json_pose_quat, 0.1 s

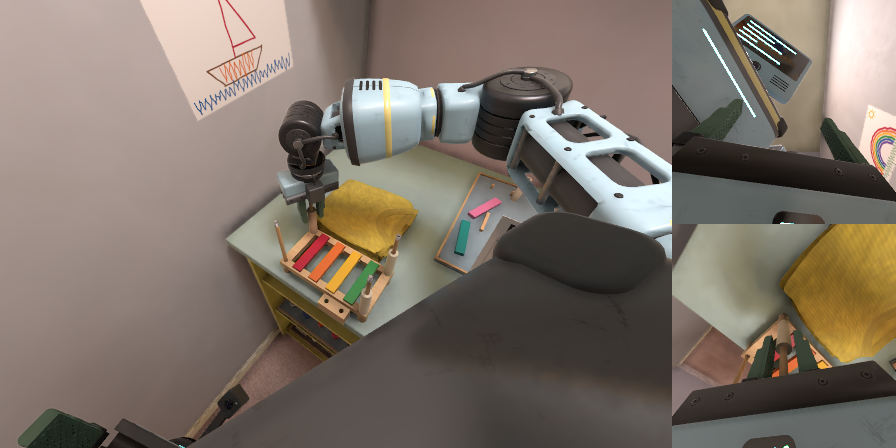R 538 -195 103, 0 0 -100, -8 -100 0, 27. L 225 92 306, 0 -20 98, 77 63 13, 110. Base. Head -30 50. Camera 161 -39 550, 56 -32 -76, -50 -87 0
{"right": {"position": [0.538, -0.195, 0.103], "rotation": [0.001, 0.999, -0.041, -0.002], "gripper": 0.027}, "left": {"position": [0.225, 0.092, 0.306], "rotation": [0.902, 0.091, 0.041, -0.420], "gripper": 0.110}, "base": [0.000, 0.000, 0.000], "head": [-0.525, 0.871]}

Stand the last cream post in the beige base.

{"right": {"position": [0.538, -0.195, 0.117]}}
